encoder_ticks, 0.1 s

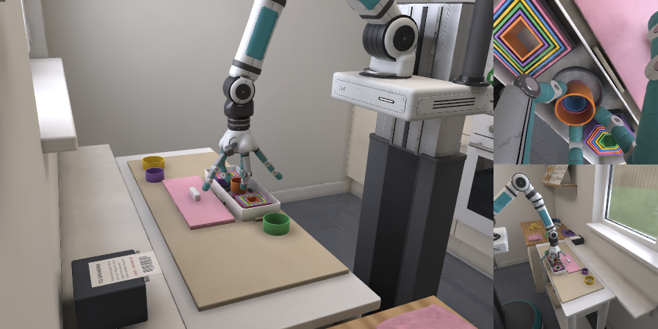R joints 6 42 118 1 21 85, 493 -42 61, -2 1 -100, -2 -100 -1, 46, tips 0 -31 147, 107 -35 134, 18 24 147, -19 25 147, -107 -34 135. Torso joints 776. Base. Camera 931 947 496, -40 -85 -34, -91 41 2
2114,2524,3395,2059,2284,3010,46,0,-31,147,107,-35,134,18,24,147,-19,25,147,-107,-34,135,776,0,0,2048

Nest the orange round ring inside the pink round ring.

2115,2541,3388,2059,2273,3010,30,0,-29,146,107,-35,134,16,23,146,-18,25,146,-109,-35,132,776,0,0,2048
